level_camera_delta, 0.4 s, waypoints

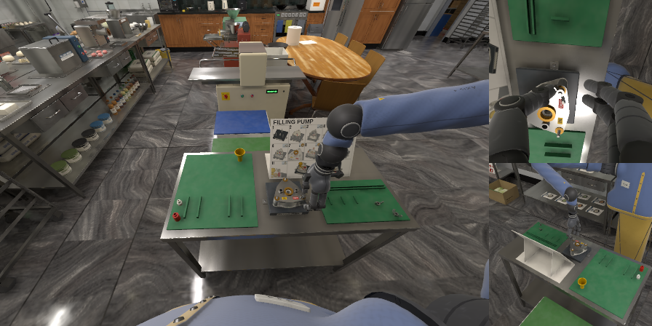R 257 616 378, -1 100 1, 6 1 -100, 48, tips 0 -37 177, 15 33 178, -15 33 178. Base. Camera 718, 0 73 68, 100 0 0

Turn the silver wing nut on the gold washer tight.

R497498506499502499482t500518495i500500500m500500500 B500500500
